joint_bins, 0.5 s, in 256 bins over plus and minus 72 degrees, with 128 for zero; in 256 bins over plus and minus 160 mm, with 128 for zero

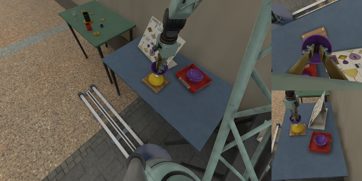R joints -48 35 113 0 31 76, 502 517 164, 1 1 -100, 48 88 1, 24. Torso joints 147. Camera 24 258 758, 33 35 -88, 73 -68 0

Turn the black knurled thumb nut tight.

128 128 128 127 127 209 0 128
